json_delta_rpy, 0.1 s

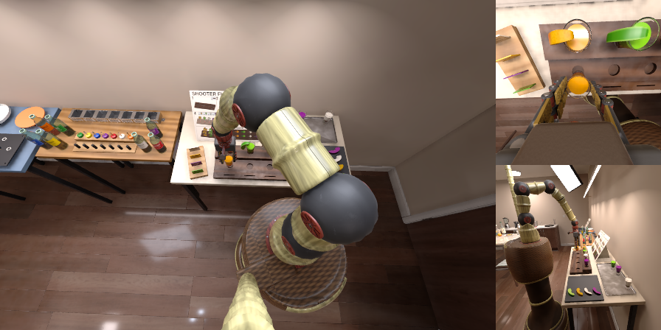R 512 87 133, 0 0 -100, -40 -92 0, 49. Camera 38 171 1033, 40 -17 -90, -37 -93 0

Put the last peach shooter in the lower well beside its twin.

{"arm": {"position": {"x": -0.5, "y": -0.2, "z": -1.8}, "grip": 0.33}}
